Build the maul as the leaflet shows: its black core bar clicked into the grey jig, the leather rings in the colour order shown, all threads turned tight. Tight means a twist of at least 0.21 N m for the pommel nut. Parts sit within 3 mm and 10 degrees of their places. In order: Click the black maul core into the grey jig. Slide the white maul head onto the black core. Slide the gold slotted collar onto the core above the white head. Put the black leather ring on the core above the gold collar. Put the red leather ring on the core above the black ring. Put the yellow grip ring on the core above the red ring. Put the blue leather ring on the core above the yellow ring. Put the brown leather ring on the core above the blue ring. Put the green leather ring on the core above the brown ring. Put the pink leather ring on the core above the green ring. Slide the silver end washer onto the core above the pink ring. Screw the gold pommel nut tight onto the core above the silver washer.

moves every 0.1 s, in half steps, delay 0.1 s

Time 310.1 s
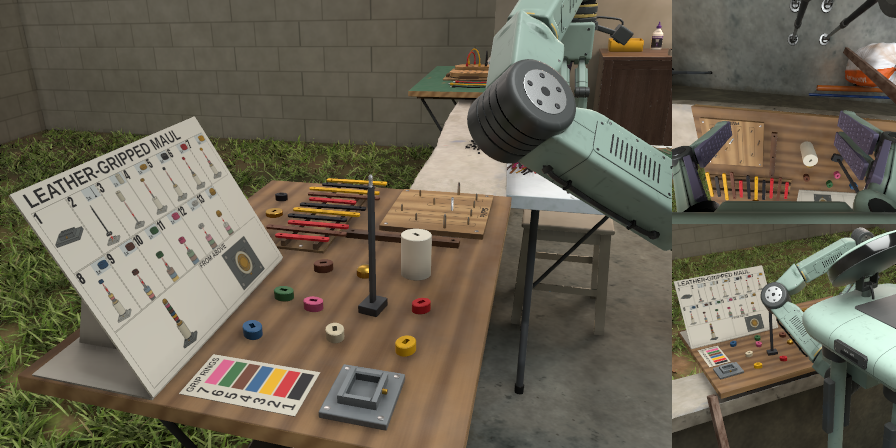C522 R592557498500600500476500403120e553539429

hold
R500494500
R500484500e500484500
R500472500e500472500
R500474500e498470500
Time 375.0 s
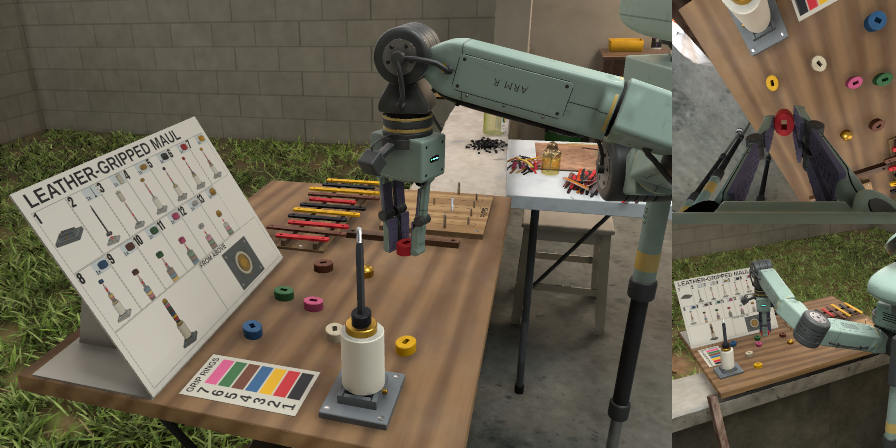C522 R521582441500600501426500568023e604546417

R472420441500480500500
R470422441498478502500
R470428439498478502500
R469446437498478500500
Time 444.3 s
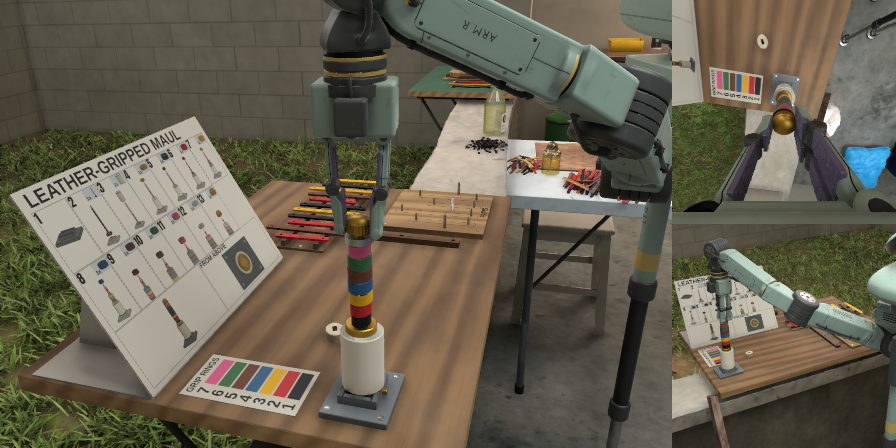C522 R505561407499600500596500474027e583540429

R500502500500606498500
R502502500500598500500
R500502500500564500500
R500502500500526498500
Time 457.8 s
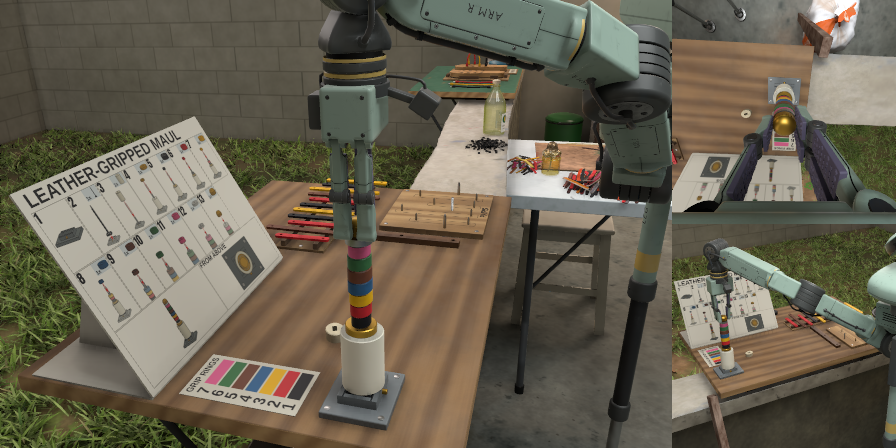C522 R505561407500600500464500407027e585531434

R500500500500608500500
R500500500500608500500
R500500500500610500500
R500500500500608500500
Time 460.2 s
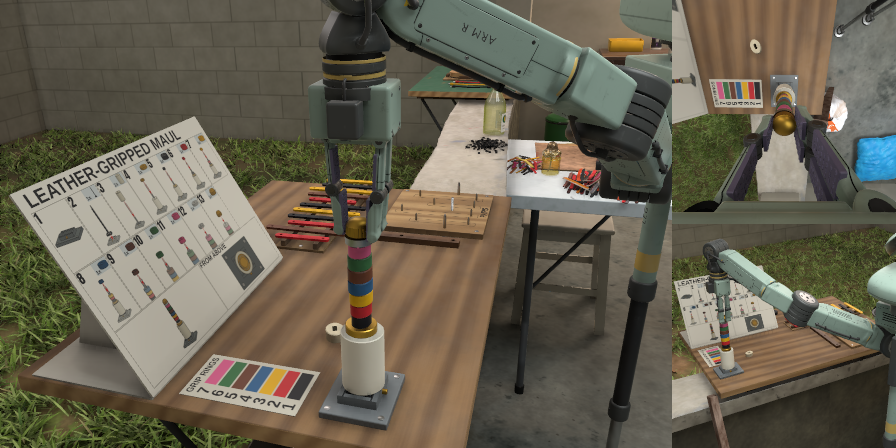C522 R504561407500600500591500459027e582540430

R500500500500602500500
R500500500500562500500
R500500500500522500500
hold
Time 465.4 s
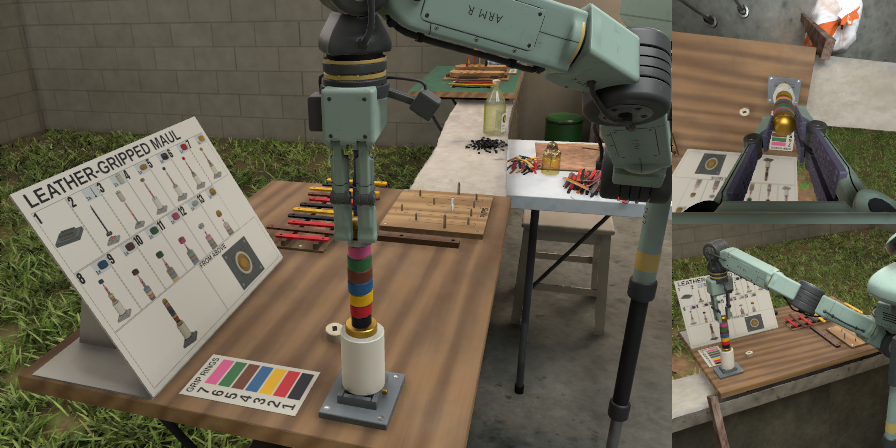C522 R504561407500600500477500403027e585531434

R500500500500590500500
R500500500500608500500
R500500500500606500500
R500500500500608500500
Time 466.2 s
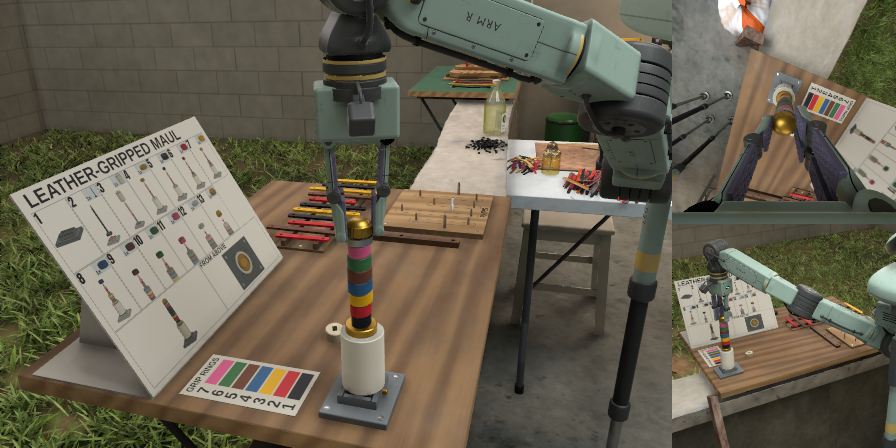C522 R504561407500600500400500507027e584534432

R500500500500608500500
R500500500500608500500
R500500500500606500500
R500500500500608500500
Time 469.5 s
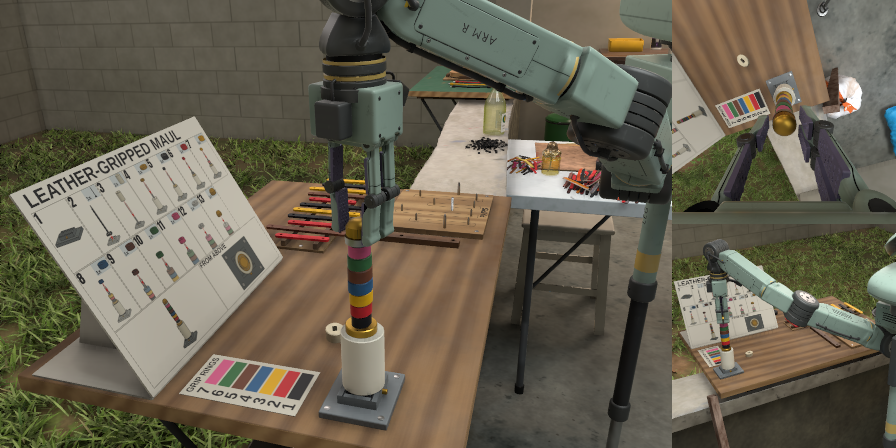C522 R504562407500600500584500445038e582540430

R500498500500390500500
R500498500500388500500
R500500500500392500500
R500500500500390500500e507486505
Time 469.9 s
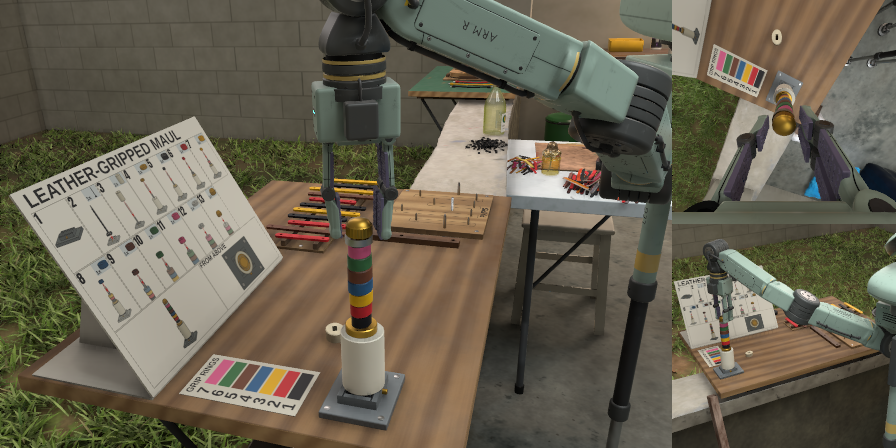C522 R504561407500600500598500522038e583539430

R500500500500390500500
R502500500500390500500
R500500500500392500500
R500500498500392500500
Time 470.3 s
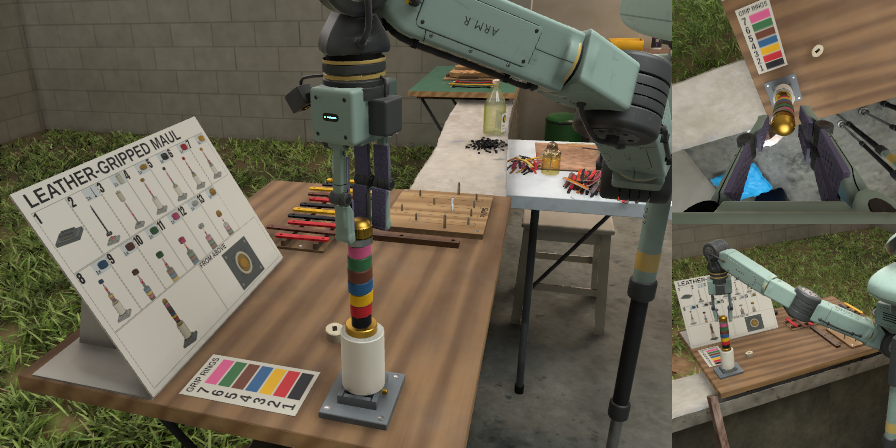C522 R505562407500600500551500586038e584536431

R500500500500392502500
R500500500498392500500
R500500500500392500500
R500500502500392500500
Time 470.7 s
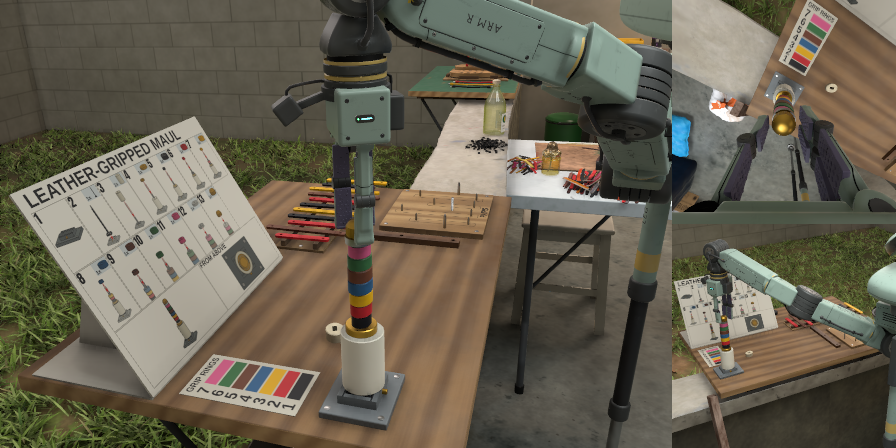C522 R505562407500600500474500596038e584535432

R500500498500392500500
R500498500500392500500
R500500500500392500500
R500500500500390500500
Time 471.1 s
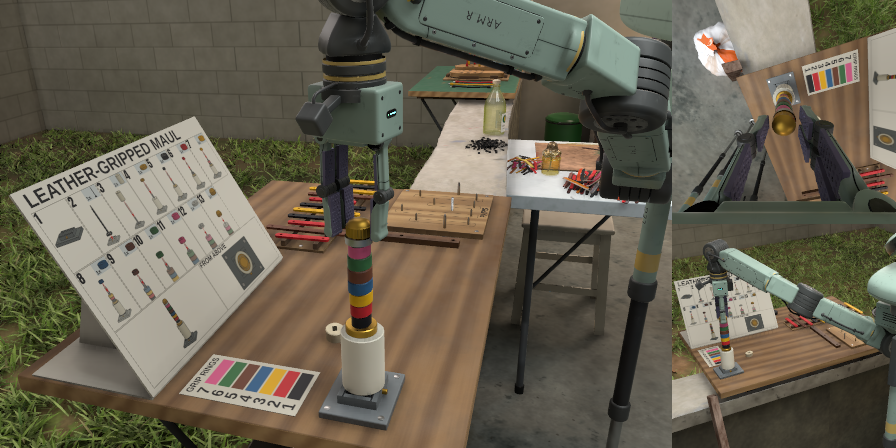C522 R504562407500600500413500549038e585533433

R500500500500392500500
R500500500500392500500
R500500500500392500500
R500500500500390500500e502500500
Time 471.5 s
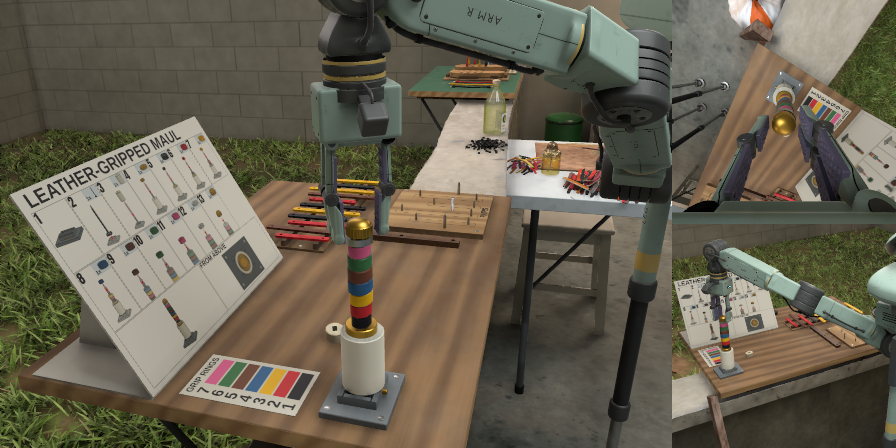C522 R504562407500600500404500471038e585531434

R500500500500392500500
R500500500500392500500e502502498
R500498500500400500500
R500500500500434500500
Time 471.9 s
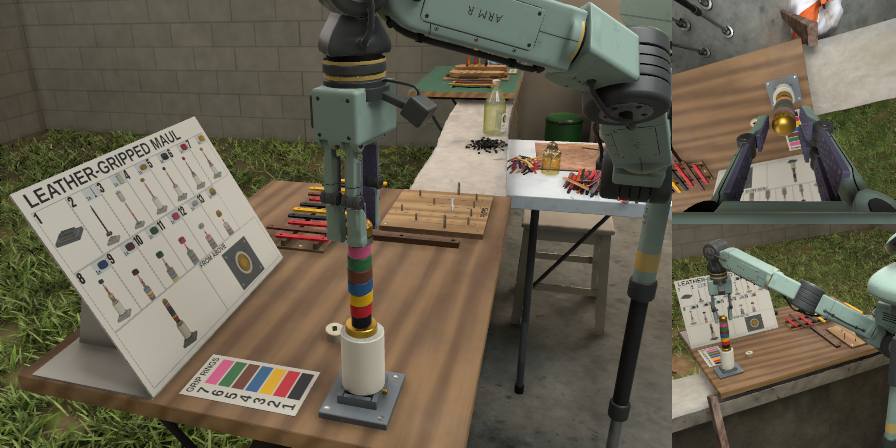C522 R504561407500600500454500411038e585531434

hold
R500502500500496500500
R500500500500500500479
R500500500
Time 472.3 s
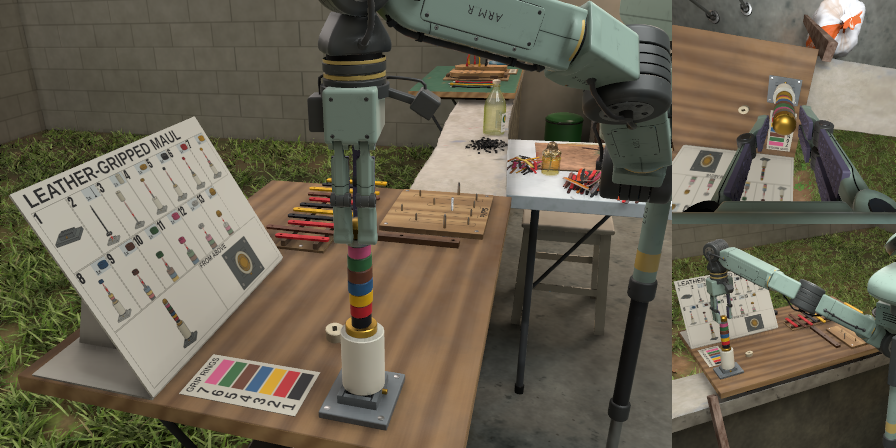C522 R504562407500600500482500402038e585531434

hold
hold
hold
hold
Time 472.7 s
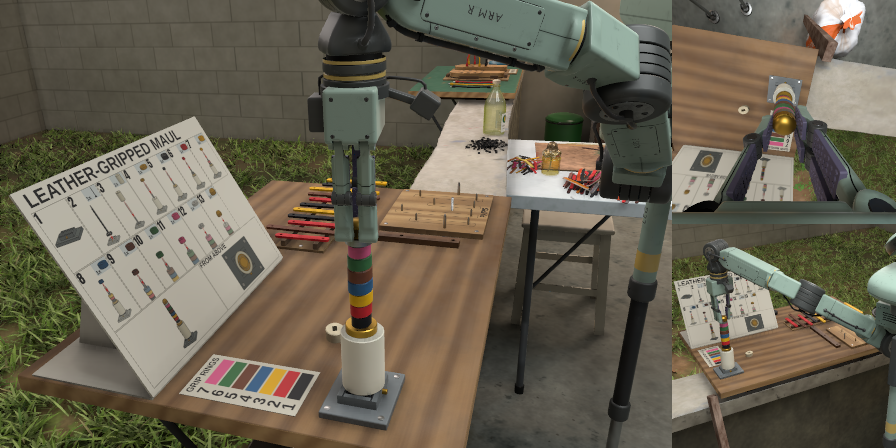C522 R504562407500600500482500402028e585530434

hold
hold
hold
hold
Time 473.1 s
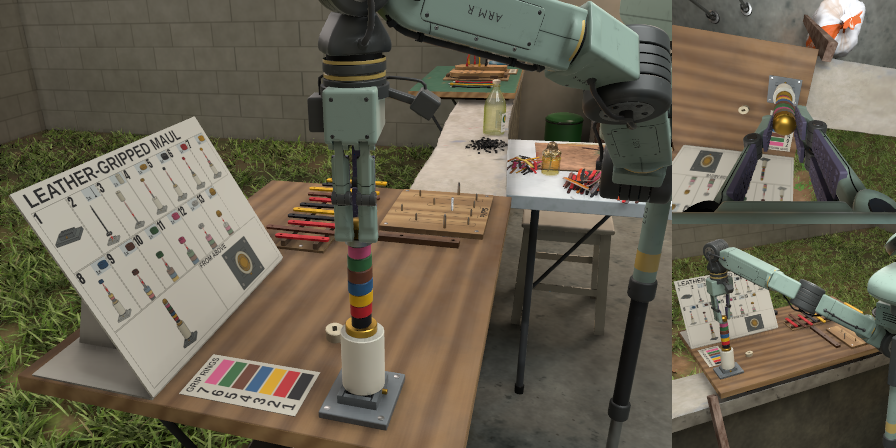C522 R504562407500600500482500402027e585531434

R500500500500546500500
R500500500500592500500
R500500500500610500500
R500500500500612500500
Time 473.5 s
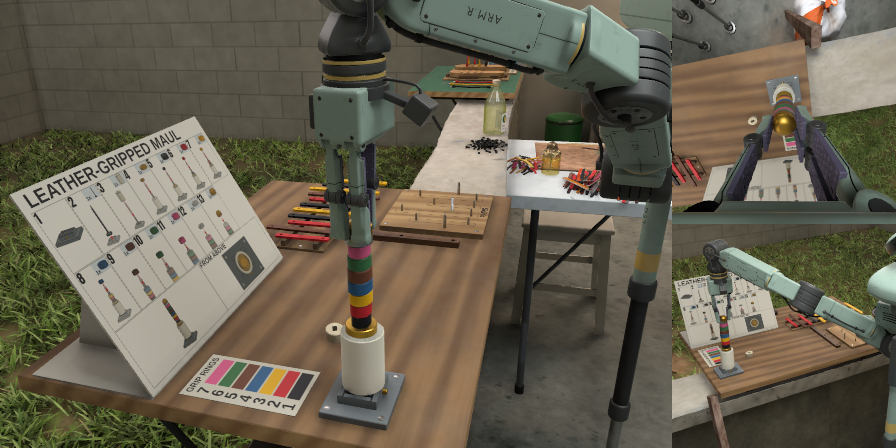C522 R504562407500600500442500418027e585531434

R500500500500612500500
R500500500500614500500
R500500500500612500500
R500500500500610500500
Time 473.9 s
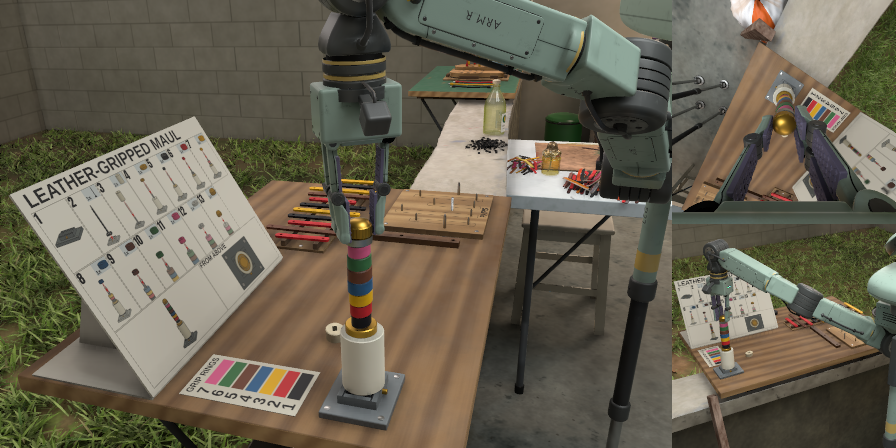C522 R504562407500600500401500487027e585534432

R500500500500612500500
R500500500500614500500
R500500500500612500500
R500500500500612500500
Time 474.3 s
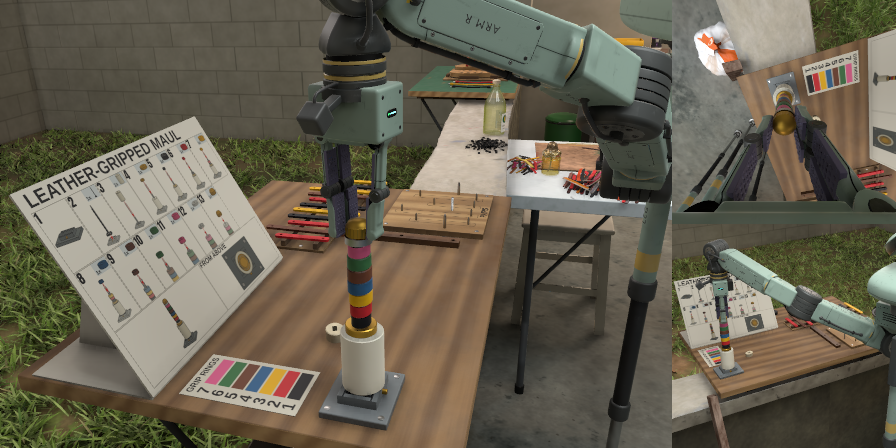C522 R505562407500600500424500565027e584535431

R500500500500612500500
R500500500500614500500
R500500500500614500500
R500500500500614500500
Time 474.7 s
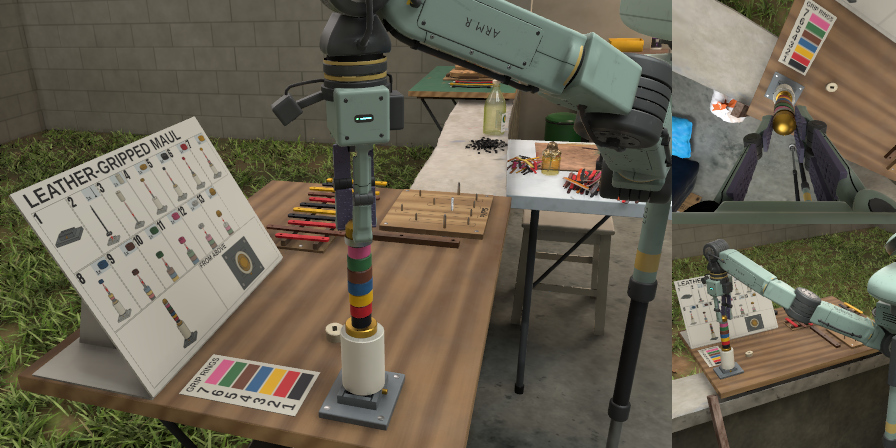C522 R505562407500600500495500600027e584537430

R500500500500614500500
R500500502500614500500
R500500502500614500500
R500500500500612500500
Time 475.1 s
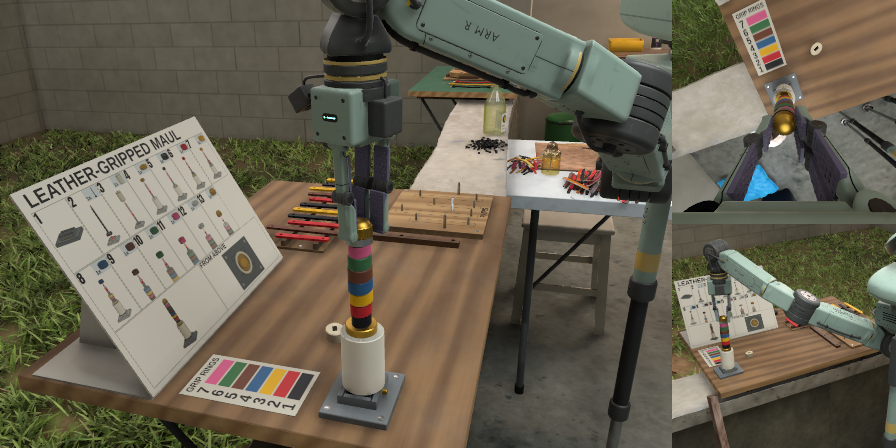C522 R505562407500600500571500570027e583539430

R500502500500612498500
R500502500500610498500
R500500502500594500500
R500500500500570500500
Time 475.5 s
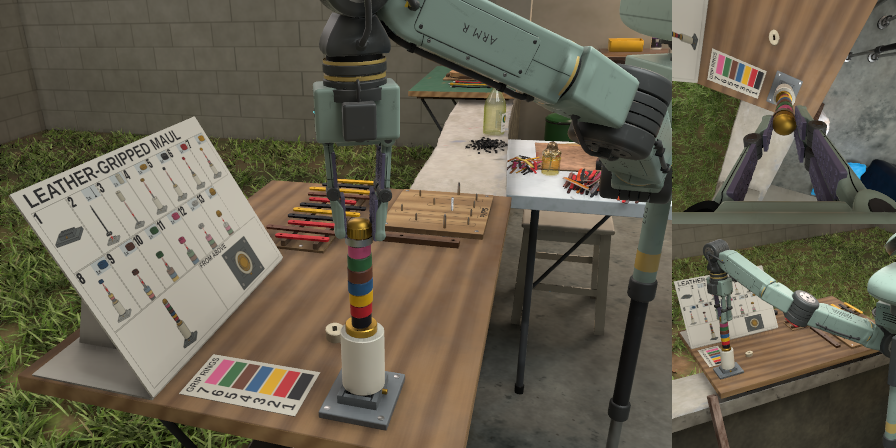C522 R504562407500600500600500498027e583540429

R500500500500544500500
R500500500500522500500
R500500500500514500500
R500500500500512500500
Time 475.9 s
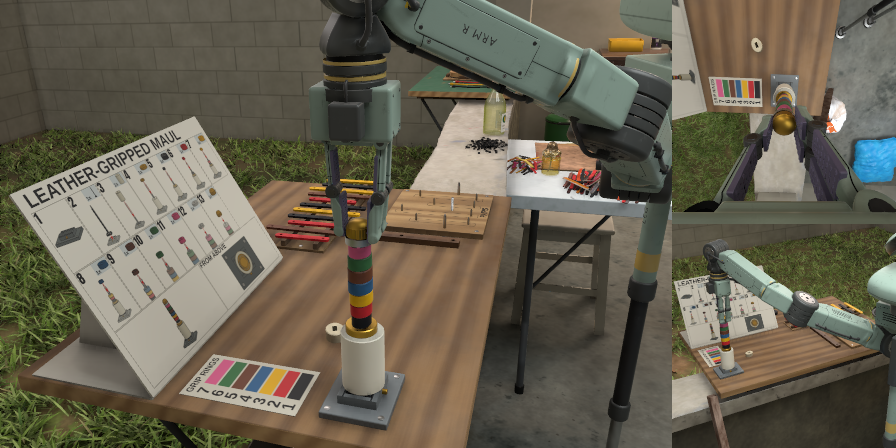C522 R504562407500600500596500471027e582541429

R500500502500510500500
R500500502500510500500
hold
hold
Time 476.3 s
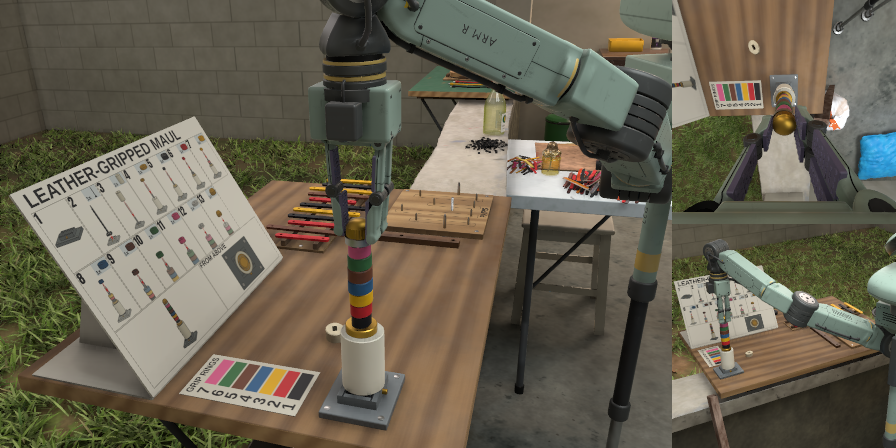C522 R504562407500600500594500465027e582541429

R500506500
R500510500
R500516500500500500500
R500520500
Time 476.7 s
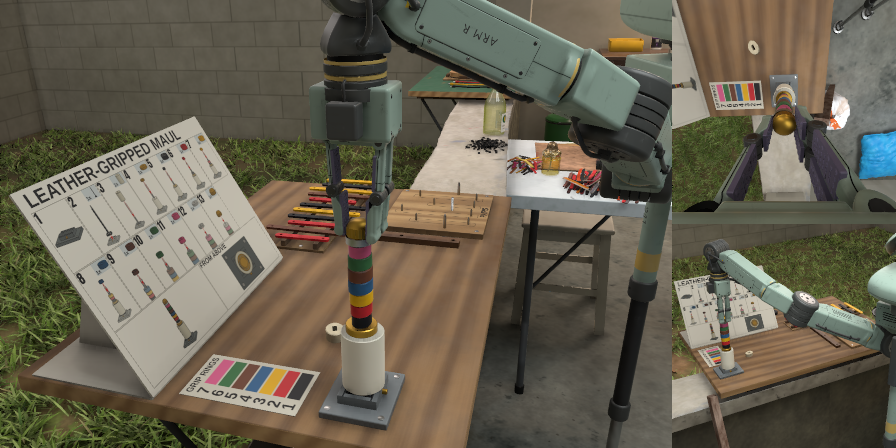C522 R505562407500600500593500465027e582541429

hold
hold
R500510500502500498517
R500502500
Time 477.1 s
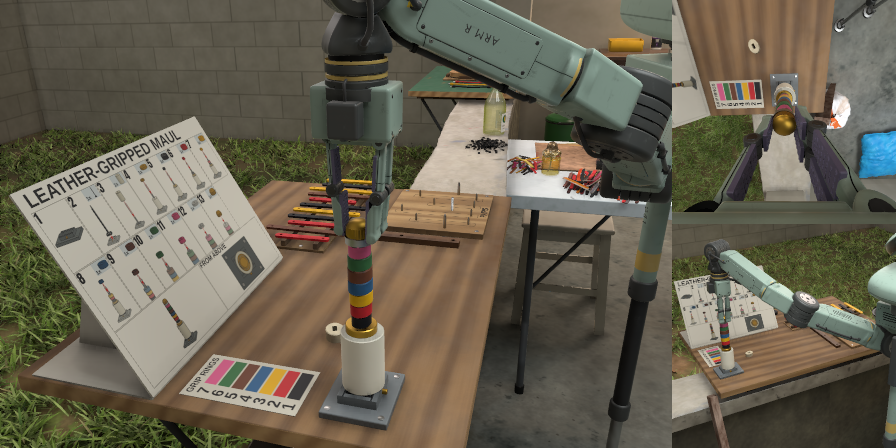C522 R504562407499600499594501465027e583541429

R500498500
hold
hold
hold
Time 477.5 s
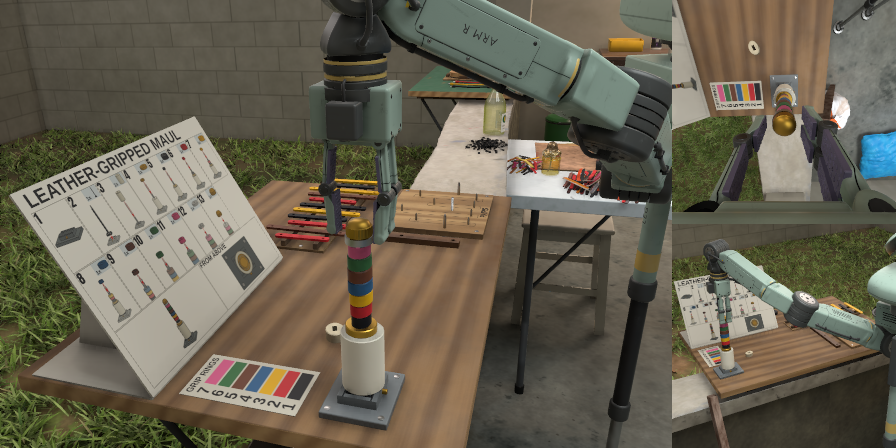C522 R505562407500600500593500465044e583541429

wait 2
R508494517
R515486537500500500504e523486493
R524480560e536480491
R531480579500500498512
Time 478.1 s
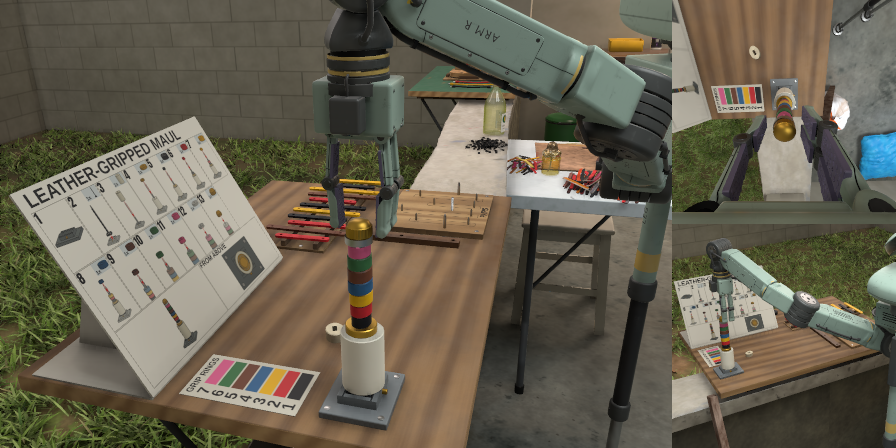C522 R506560411500600500593500465045e585539428

R535486590
R534492586500500500508
R528494571
R519496549
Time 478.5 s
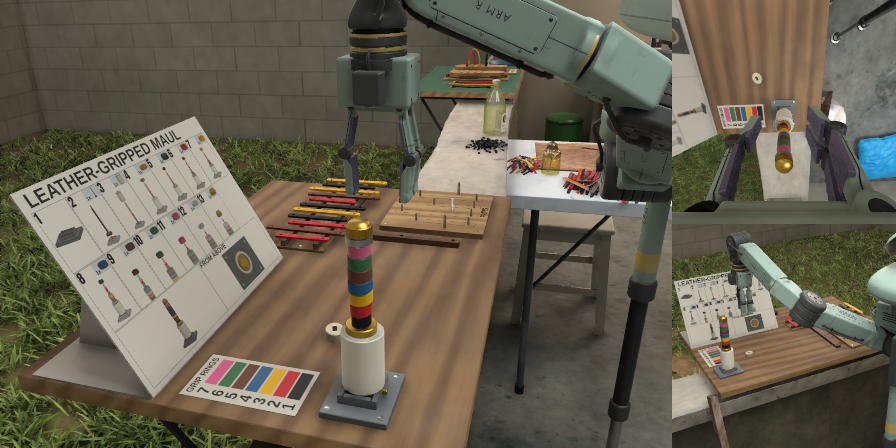C522 R513557428500600499593500465059e594536426

R508498525
hold
R500500500502500498500
hold
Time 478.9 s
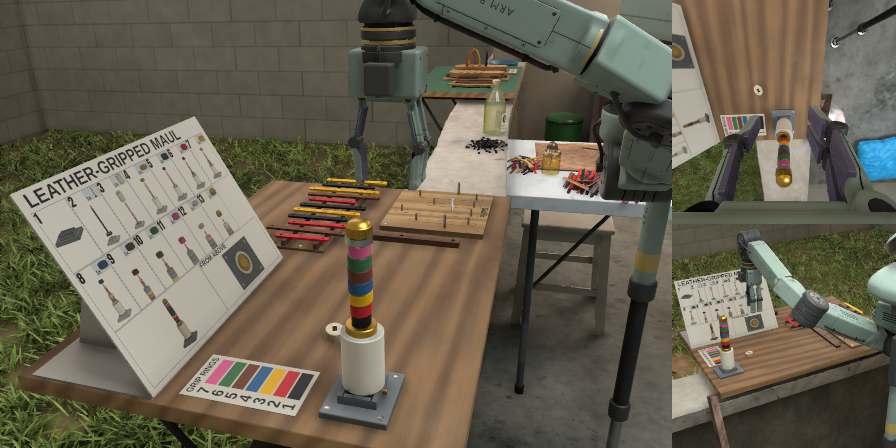C522 R515557435500600499594500465060e596536425

hold
hold
hold
hold
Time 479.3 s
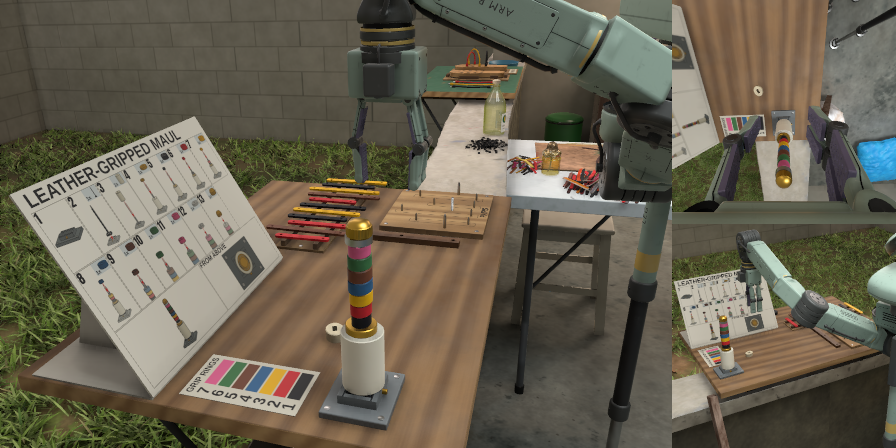C522 R515557435500600500594500465060e595536425

hold
hold
hold
hold
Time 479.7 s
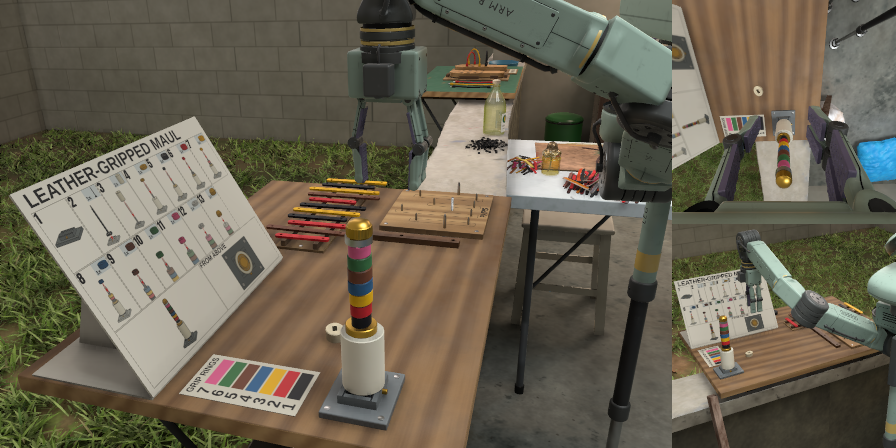C522 R515557435500600500594500465060e595536425

hold
hold
hold
hold
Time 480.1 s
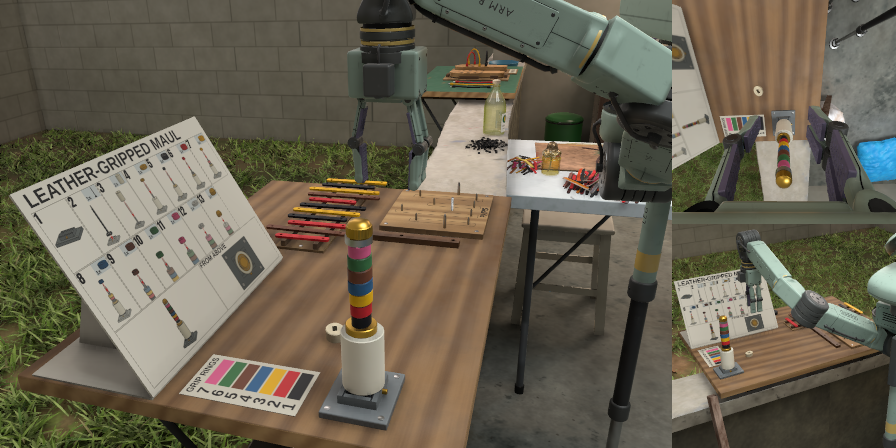C522 R515557435500600500594500465060e595536425

done
